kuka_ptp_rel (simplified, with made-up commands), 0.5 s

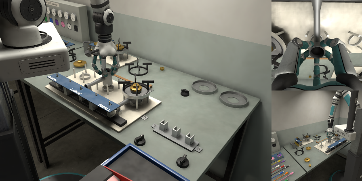R joints -28 29 137 0 14 -33, 363 161 97, 0 0 -100, 49 87 0, 42, tips 0 -28 146, 28 -9 146, 17 24 146, -17 23 146, -26 -9 146. Torso joints 787. Base. Camera 71 -805 589, 36 78 -51, 91 -41 0

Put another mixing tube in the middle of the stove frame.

PTP_REL {A1 0.33, A2 1.60, A3 -0.94, A4 1.46, A5 -0.33, A6 -1.26}
GRIP(26.6)
